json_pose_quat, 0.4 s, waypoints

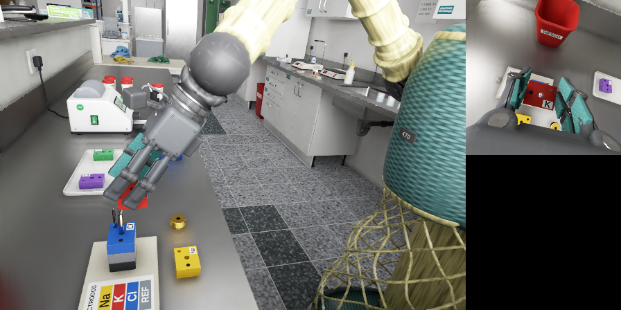R 871 254 170, 58 9 -81, 15 -99 0, 53. Camera 775 656 413, -15 -90 -42, -99 12 10
{"arm": {"position": [0.871, 0.254, 0.170], "rotation": [0.023, -0.948, -0.070, -0.309], "gripper": 0.053}}

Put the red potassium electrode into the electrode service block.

{"arm": {"position": [0.893, 0.256, 0.164], "rotation": [0.023, -0.948, -0.070, -0.310], "gripper": 0.045}}
